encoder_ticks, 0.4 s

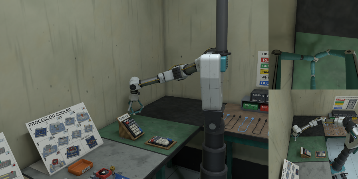R joints 64 43 -76 60 67 -70 -128, 700 -475 23, 14 -10 -98, -82 55 -17, 10, tips 0 -5 167, 13 7 168, -13 6 168. Torso joints 438. Base. Camera -156 1266 724, 42 -88 -24, -91 -42 -6
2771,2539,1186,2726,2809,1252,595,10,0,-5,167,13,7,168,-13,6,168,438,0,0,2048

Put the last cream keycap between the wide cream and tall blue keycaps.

2734,2629,1183,2968,2774,1204,846,0,0,-4,167,9,6,167,-9,5,167,438,0,0,2048
